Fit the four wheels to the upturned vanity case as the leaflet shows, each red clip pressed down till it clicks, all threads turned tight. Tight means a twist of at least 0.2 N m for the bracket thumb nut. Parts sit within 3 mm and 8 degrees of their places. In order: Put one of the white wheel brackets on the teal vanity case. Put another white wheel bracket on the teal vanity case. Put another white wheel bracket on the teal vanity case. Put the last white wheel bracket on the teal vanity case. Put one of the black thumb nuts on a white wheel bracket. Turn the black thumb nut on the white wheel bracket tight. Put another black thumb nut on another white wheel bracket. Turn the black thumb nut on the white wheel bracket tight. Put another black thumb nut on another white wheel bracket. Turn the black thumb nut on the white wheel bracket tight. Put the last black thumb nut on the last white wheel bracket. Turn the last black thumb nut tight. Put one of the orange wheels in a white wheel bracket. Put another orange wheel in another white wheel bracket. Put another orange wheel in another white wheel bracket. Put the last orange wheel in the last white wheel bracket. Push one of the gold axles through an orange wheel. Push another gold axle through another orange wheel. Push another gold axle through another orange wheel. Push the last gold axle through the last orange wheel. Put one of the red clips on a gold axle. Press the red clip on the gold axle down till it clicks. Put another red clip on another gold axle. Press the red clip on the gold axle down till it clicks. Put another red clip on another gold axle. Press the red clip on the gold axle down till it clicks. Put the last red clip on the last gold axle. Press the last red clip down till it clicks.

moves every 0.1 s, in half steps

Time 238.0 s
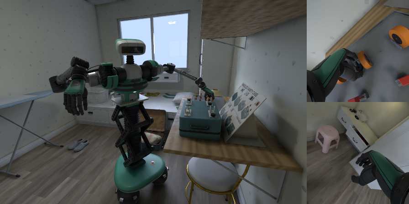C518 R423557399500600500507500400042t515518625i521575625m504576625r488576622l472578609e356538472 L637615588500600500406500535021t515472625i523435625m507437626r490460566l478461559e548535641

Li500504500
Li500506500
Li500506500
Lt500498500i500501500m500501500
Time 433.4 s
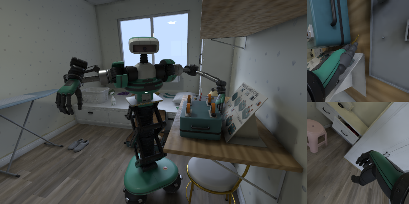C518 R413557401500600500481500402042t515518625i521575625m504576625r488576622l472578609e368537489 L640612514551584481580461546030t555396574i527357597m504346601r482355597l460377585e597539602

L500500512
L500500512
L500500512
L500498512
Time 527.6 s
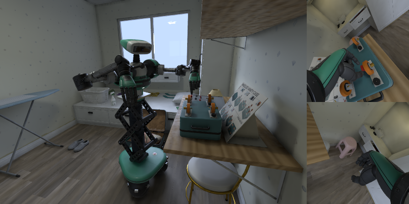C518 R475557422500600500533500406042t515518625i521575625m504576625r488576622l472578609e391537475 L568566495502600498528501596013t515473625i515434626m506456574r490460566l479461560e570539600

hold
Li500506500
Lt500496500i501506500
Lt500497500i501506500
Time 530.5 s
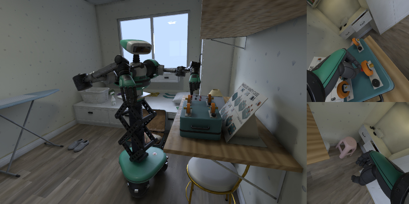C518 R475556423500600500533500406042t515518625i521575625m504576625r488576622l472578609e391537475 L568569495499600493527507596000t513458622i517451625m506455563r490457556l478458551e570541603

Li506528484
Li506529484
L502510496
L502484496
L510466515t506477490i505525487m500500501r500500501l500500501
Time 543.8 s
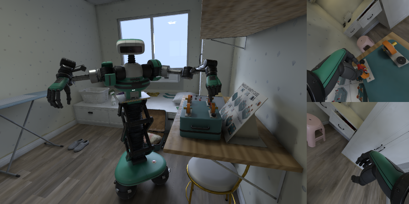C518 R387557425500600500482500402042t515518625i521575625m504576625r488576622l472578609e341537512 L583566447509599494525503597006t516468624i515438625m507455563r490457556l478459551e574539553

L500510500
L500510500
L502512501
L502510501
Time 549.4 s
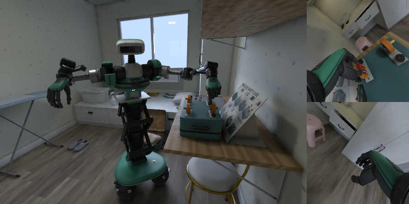C518 R387557425500600500481500402042t515518625i521575625m504576625r488576622l472578609e341537512 L583567447508600494529503596006t515468624i515438625m507455562r490457556l478459551e574541552

L500468500503500511500
L500468500502500508500
L500474500501500507500
L500486500t503483494
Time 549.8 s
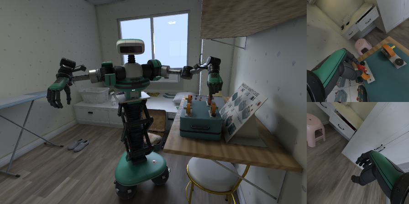C518 R387557425500600500482500402042t515518625i521575625m504576625r488576622l472578609e341537512 L583561447501600496529504596006t515468624i515438625m507455562r490457556l478459551e573538549

L500494500502500501500
hold
hold
hold
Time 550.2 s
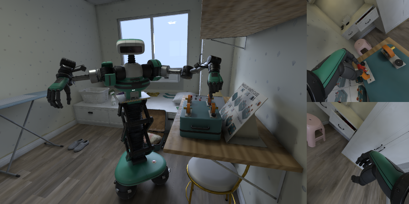C518 R387557425500600500482500402042t515518625i521575625m504576625r488576622l472578609e341537512 L583560447501600496529503596006t516467624i515438625m507455562r490457556l478459551e572537549

hold
hold
L500502500498500495500
L496508500500496484500
L494510499500496479500
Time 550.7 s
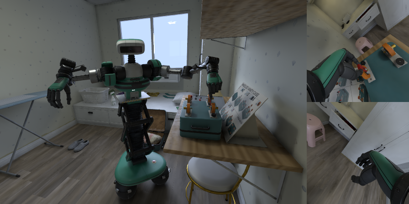C518 R387557425500600500482500402042t515518625i521575625m504576625r488576622l472578609e341537512 L583562446508600496527501596006t516467624i515438625m507455562r490457556l478459551e573538550

L496510500500498488500
L499510502
L502512501
L503510499
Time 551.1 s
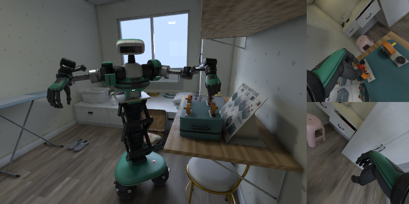C518 R387557425500600500482500402042t515518625i521575625m504576625r488576622l472578609e341537512 L583564446511599496527501596006t516467624i515438625m507455562r490457556l478459551e574539551

L504510500
L504510500
L504510500
L503510499
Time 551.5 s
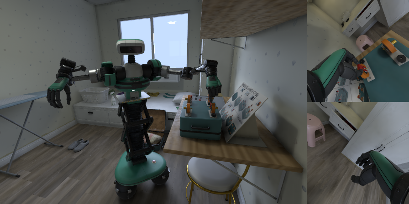C518 R387557425500600500482500402042t515518625i521575625m504576625r488576622l472578609e341537512 L583566446511599496527501596006t516467624i515438625m507455562r490457556l478459551e574540551

L503510499
L501510498
L500510500
L500510500
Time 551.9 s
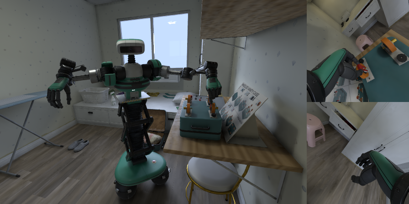C518 R387557425500600500482500402042t515518625i521575625m504576625r488576622l472578609e341537512 L584569446511599496527501596006t516467624i515438625m507455562r490457556l478459551e573541551

L502512501
L502512501501500498500t501484495i503516494
L502516501
L500500500500500500500
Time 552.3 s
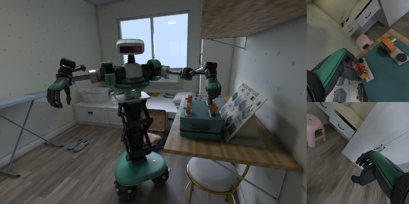C518 R387556425500600500482500402042t515518625i521575625m504576625r488576622l472578609e341537512 L583569446512599496527501596006t515468624i516438625m507455562r490457556l478459551e574541552

hold
hold
hold
L500500500
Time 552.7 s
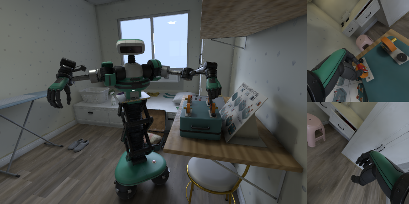C518 R387557425500600500482500402042t515518625i521575625m504576625r488576622l472578609e341537512 L584569446512599496527501596006t515468624i516438625m507455562r490457556l478459551e574541552

hold
L500492500501500503500
L499474502502500508500
L499462502505500512500
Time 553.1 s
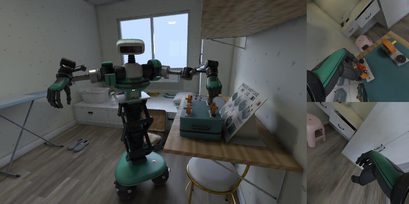C518 R387557425500600500482500402042t515518625i521575625m504576625r488576622l472578609e341537512 L583567446509600497527501596006t515468624i516438625m507455562r490457556l478459551e573540551

L497458501504500514500
L497468501503500511500
L500484500
hold
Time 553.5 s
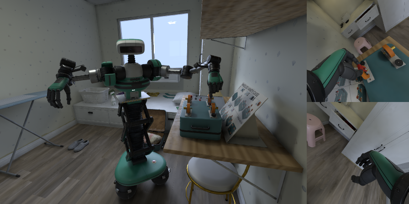C518 R387557425500600500482500402042t515518625i521575625m504576625r488576622l472578609e341537512 L583560447502600499527500596006t515468624i516438625m507455562r490457556l478459551e572537548

hold
hold
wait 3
L497500501498498495500
L494504503497494485500
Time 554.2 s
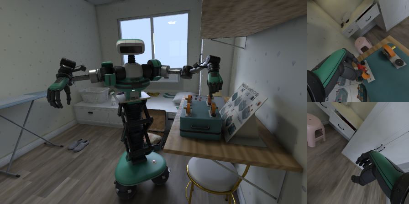C518 R387557425500600500482500402042t515518625i521575625m504576625r488576622l472578609e341537512 L583561447503600499526501596006t515468624i516438625m507455562r490457556l478459551e572537548

L491508504495492479500t503483494i502515495
L494510503
L497510501
L500510500
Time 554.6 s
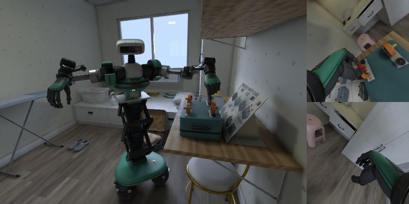C518 R387557425500600500482500402042t515518625i521575625m504576625r488576622l472578609e341537512 L582563447512599497523500597006t517467624i516438625m507455562r490457556l478459551e574539552

L503510499
L505510498
L505510498
L503510499499500497500t500484495
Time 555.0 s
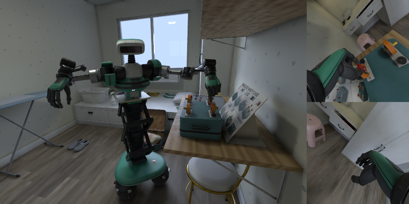C518 R387557425500600500482500402042t515518625i521575625m504576625r488576622l472578609e341537512 L583565447512599497523500597006t517467624i516438625m507455562r490457556l478459551e574540552

L503510499
L502510501500500500500
L502510501
L500510500
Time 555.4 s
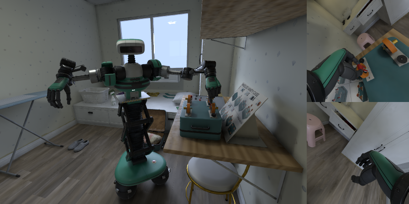C518 R387557425500600500482500402042t515518625i521575625m504576625r488576622l472578609e341537512 L583568447513599497523500597006t516467624i516438625m507455562r490457556l478459551e574541552

L500510500
L500512500
L500512500
L500510500
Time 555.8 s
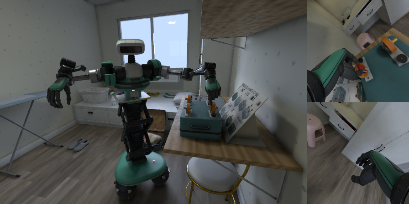C518 R387557425500600500482500402042t515518625i521575625m504576625r488576622l472578609e341537512 L583570446513599497523500597006t516467624i516438625m507455562r490457556l478459551e574542552

L502508501
L502506501
hold
hold
hold
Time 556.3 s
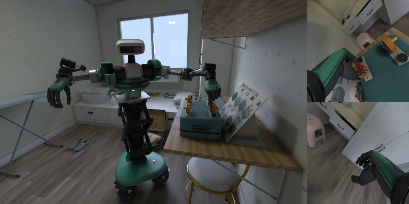C518 R387557425500600500482500402042t515518625i521575625m504576625r488576622l472578609e341537512 L583571447513599497523500597006t516467624i516438625m507455562r490457556l478459551e574542553

L500502500501500503500
L500504500502500505500
L502506501502500505500
L503506499502500505500
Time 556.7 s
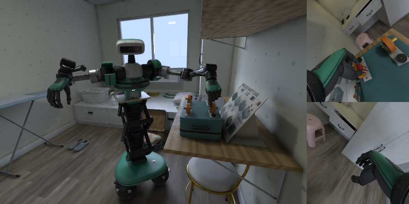C518 R387557425500600500482500402042t515518625i521575625m504576625r488576622l472578609e341537512 L583572447510600497523500597006t516467624i516438625m507455562r490457556l478459551e574543552

L503504499
L500500500500500500500
L499500502499500497500
hold
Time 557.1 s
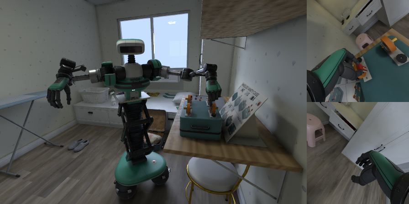C518 R387557425500600500482500402042t515518625i521575625m504576625r488576622l472578609e341537512 L583572447510599497523500597006t516467624i516438625m507455562r490457556l478459551e573543552

L502500501
hold
L500500500
Lt502486496i502513496
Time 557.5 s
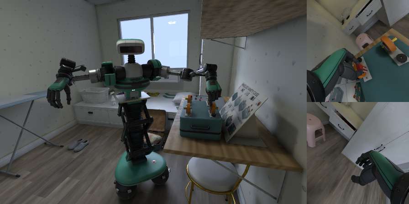C518 R387557425500600500482500402042t515518625i521575625m504576625r488576622l472578609e341537512 L583572447510599497523500597006t516467624i516438625m507455562r490457556l478459551e574543552

Lt501494498i501506498
Lt500501500i500499500
Li500499500
Lt500501500i500498500
Lt500502500i500498500
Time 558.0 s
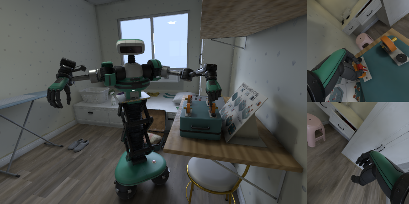C518 R387557425500600500482500402042t515518625i521575625m504576625r488576622l472578609e341537512 L583572447510599497523500597009t516469624i516436625m507455563r490457556l478459551e574543552

Lt500503500i500497500
Lt500503500i500497500
hold
L500494500
